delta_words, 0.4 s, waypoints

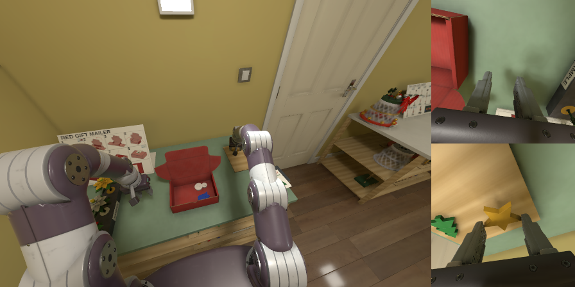R 132 656 698, 2 91 41, -100 0 5, 57. L -320 600 342, 1 99 16, -97 4 -24, 36. Base. Camera 726, 0 66 75, 100 0 0

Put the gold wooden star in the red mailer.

R left 2 up 34 near 144 tipnear 4 ccw 7 close 14 L right 0 tipaway 0 B500500500
